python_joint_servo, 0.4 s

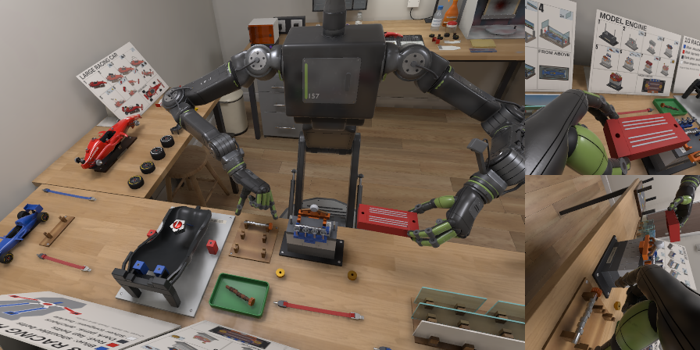R joints 33 68 -53 126 -114 37 132, 413 -181 71, 55 2 -83, 2 100 4, 71, tips 15 -12 123, 15 104 124, 6 43 74, -10 40 66, -21 39 60. L joints 17 60 -15 109 95 -48 32, 473 220 174, -4 -80 -59, -100 5 1, 50, tips 14 -14 124, 24 -79 125, 6 -79 125, -10 -43 56, -22 -42 51. Torso joints 411. Base. Camera 950 29 751, -70 -23 -68, -22 97 -10
right.servo_j([0.571, 1.195, -0.928, 2.206, -1.988, 0.638, 2.300])
right.gripper.move(0.071)
right.move_thumb(0.015, -0.012, 0.123)
right.move_index(0.015, 0.104, 0.124)
right.move_middle(0.006, 0.043, 0.074)
right.move_ring(-0.010, 0.040, 0.066)
right.move_little(-0.021, 0.039, 0.060)
left.servo_j([0.305, 1.056, -0.262, 1.901, 1.657, -0.839, 0.561])
left.gripper.move(0.050)
left.move_thumb(0.014, -0.014, 0.124)
left.move_index(0.024, -0.079, 0.125)
left.move_middle(0.006, -0.079, 0.125)
left.move_ring(-0.010, -0.043, 0.056)
left.move_little(-0.022, -0.042, 0.051)
torso.move(0.411)
base.move(0.000, 0.000, 0.000)

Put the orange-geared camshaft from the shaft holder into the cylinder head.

right.servo_j([0.572, 1.187, -0.930, 2.201, -1.992, 0.642, 2.300])
right.move_index(0.016, 0.106, 0.124)
right.move_middle(0.006, 0.044, 0.073)
left.servo_j([0.304, 1.056, -0.261, 1.901, 1.659, -0.838, 0.560])
left.gripper.move(0.035)
left.move_thumb(0.018, -0.050, 0.114)
left.move_index(0.022, -0.059, 0.121)
left.move_middle(0.005, -0.061, 0.121)
left.move_ring(-0.011, -0.042, 0.056)
